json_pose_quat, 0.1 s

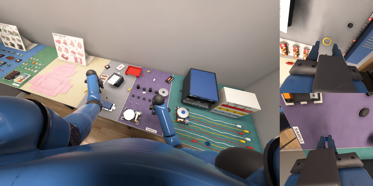R 385 -70 72, -1 0 -100, 100 -4 -1, 14. L 565 470 39, 0 0 -100, -100 5 0, 46. Base. Camera 98 9 821, 52 7 -85, 14 -99 0
{"right": {"position": [0.385, -0.070, 0.072], "rotation": [0.000, -0.722, -0.692, 0.003], "gripper": 0.014}, "left": {"position": [0.565, 0.470, 0.039], "rotation": [0.001, -0.690, 0.724, 0.001], "gripper": 0.046}, "base": [0.000, 0.000, 0.000]}

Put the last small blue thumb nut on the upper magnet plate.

{"right": {"position": [0.383, -0.022, 0.071], "rotation": [0.000, -0.663, -0.748, 0.003], "gripper": 0.008}}
